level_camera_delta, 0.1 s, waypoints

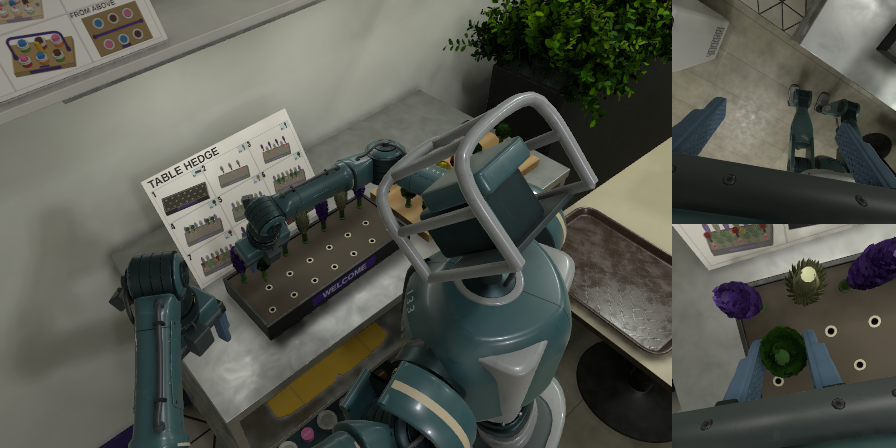R -226 905 790, -21 94 27, 77 -1 63, 37. L -256 713 423, -1 100 0, 53 0 85, 110. Base. Camera 1897, -5 71 70, 100 6 0

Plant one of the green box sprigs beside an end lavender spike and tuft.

R498509498500500500491 L500500500499500499500 B500500500
